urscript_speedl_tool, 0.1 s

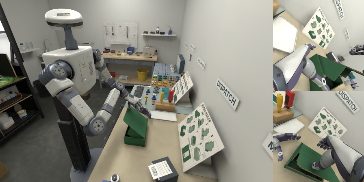R -3 598 825, 12 99 -2, 98 -12 -16, 66, tips 15 6 124, 21 87 125, 4 87 125, -12 88 121, -27 88 109. L 48 724 914, -16 4 -99, -99 -5 16, 96, tips 15 33 111, 21 -126 111, 4 -126 113, -12 -126 109, -29 -120 89. Base. Camera 812, 0 47 88, 100 -1 0

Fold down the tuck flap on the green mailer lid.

speedl(in_tool([0.000, 0.000, 0.000, 0.00, 0.00, 0.00]), a=5) # right
rq_move(77) # right
set_thumb([0.000, 0.004, -0.010]) # right
set_index([0.000, 0.000, 0.000]) # right
set_middle([0.000, 0.000, 0.000]) # right
set_ring([0.000, 0.000, 0.000]) # right
set_little([0.000, 0.000, 0.000]) # right
speedl(in_tool([-0.009, -0.003, 0.107, 0.00, 0.00, 0.00]), a=5) # left
rq_move(0) # left
set_thumb([-0.002, -0.072, 0.051]) # left
set_index([0.000, 0.049, 0.040]) # left
set_middle([0.000, 0.037, 0.028]) # left
set_ring([0.000, 0.000, 0.000]) # left
set_little([0.000, 0.000, 0.000]) # left
set_base([0.000, 0.000, 0.00])
